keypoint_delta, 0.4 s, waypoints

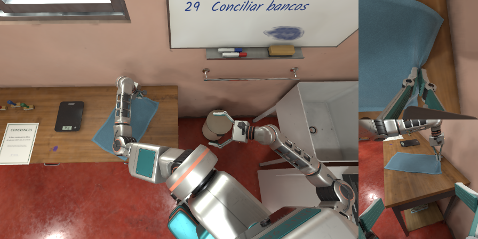R 172 869 231, -85 48 23, 18 -16 97, 144. L -265 1090 521, 10 98 19, 45 -22 87, 4. Camera 1942, 0 95 31, 100 0 0

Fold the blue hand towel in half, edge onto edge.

R500500500499500500500500500 L461508427532461564538472577
